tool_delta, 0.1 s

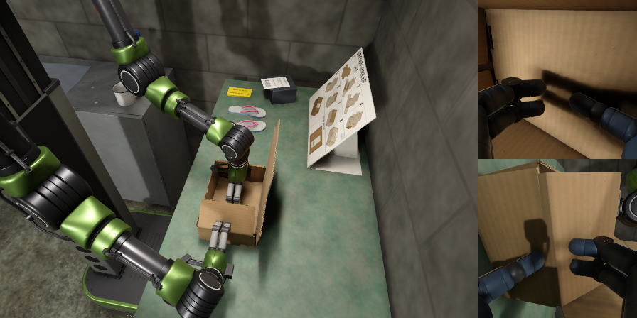R -41 712 375, 17 19 97, 3 -98 18, 24, tips 0 -22 130, 12 19 131, -12 19 130. L -15 790 508, -9 85 -51, 15 52 84, 22, tips 0 20 130, 12 -19 131, -12 -19 130. Base. Camera 804, 0 75 66, 100 0 0

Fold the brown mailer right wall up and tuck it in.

R499498506523500500499t500501499i500501499m500500500 L502506507501501500521t500521508i500500500m500500500 B500500500
